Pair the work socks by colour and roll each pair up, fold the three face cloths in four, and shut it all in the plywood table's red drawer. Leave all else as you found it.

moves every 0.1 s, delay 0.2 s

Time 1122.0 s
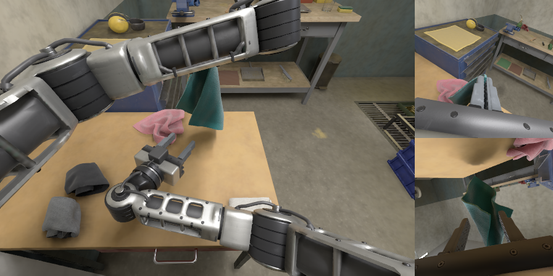C549 R483600333544515588411500545055e529589269 L502545363462541583591500542003e453538304 E500549

hold
hold
hold
hold
hold
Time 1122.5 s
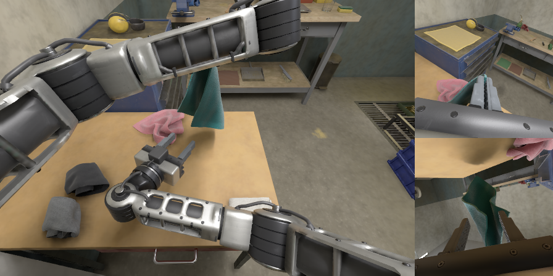C549 R483600333544515588411500545055e529589269 L502545363462541583591500542003e453538304 E500549

hold
hold
hold
hold
hold
hold
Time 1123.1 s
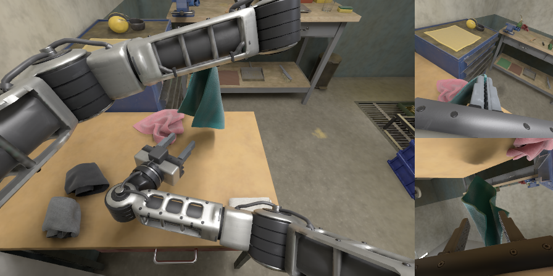C549 R483600333544515588411500545055e529589269 L502545363462541583591500542003e453538304 E500549

hold
hold
hold
hold
hold
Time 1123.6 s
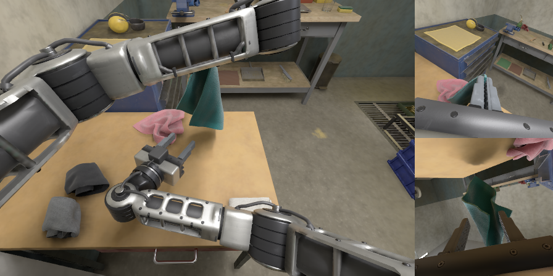C549 R483600333544515588411500545055e529589269 L502545363462541583591500542003e453538304 E500549

hold
hold
hold
hold
hold
hold
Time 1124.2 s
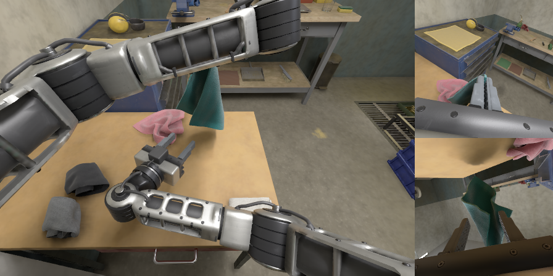C549 R483600333544515588411500545055e529589269 L502545363462541583591500542003e453538304 E500549

hold
hold
hold
hold
hold
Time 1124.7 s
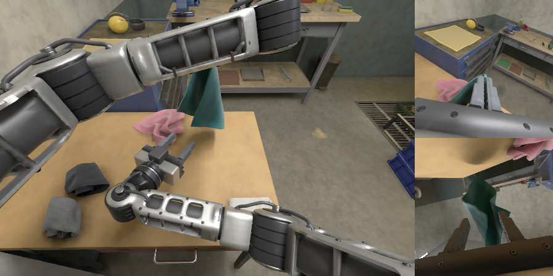C549 R483600333544515588411500545055e529589269 L502545363462541583591500542003e453538304 E500549

hold
hold
hold
hold
hold
hold
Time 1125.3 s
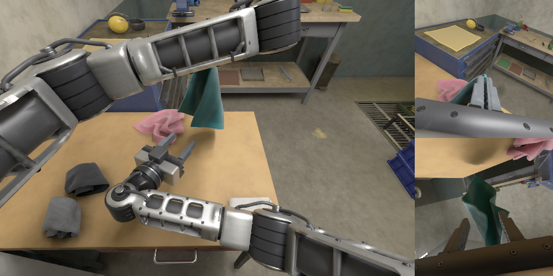C549 R483600333544515588411500545055e529589269 L502545363462541583591500542003e453538304 E500549

hold
hold
hold
hold
hold
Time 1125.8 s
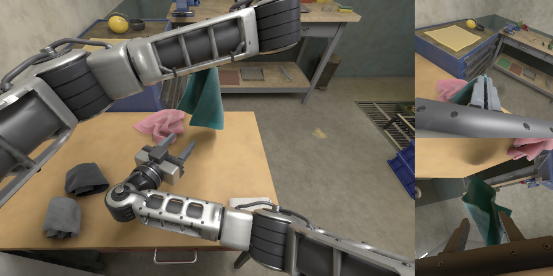C549 R483600333544515588411500545055e529589269 L502545363462541583591500542003e453538304 E500549

R502495506
R504490513500500499500
R506489516
R506490516
R506494516
